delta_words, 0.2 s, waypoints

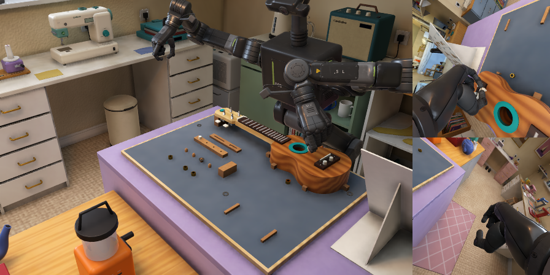R -177 506 1490, 0 100 0, -76 0 -65, 10, tips 18 29 107, 18 65 107, 6 44 74, -10 40 66, -22 39 59. L 296 572 901, 23 97 5, -14 -2 99, 0, tips 17 -35 107, 20 -56 108, 7 -45 63, -10 -43 56, -22 -42 51. Base. Camera 686, 0 51 86, 100 1 0

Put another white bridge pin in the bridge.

R right 0 open 1t500500499i500500500m500500500r500500500l500500499 L right 53 up 3 near 3 ccw 8 tipright 1 close 1t501492496i500507496m500500501r500500500l500500500 B500500500
